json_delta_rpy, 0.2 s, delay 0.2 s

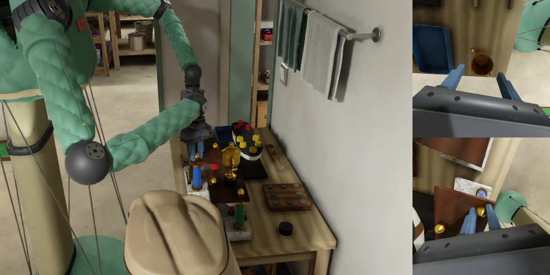R 570 -253 184, 1 0 -100, -82 -57 0, 23. L 564 217 141, 0 0 -100, -100 7 0, 74. Base. Camera 549 -1619 980, 4 88 -46, 100 -4 0

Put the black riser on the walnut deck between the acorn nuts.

{"right": {"rotation": {"roll": 0.0, "pitch": 0.0, "yaw": -9.1}, "grip": 0.30}}
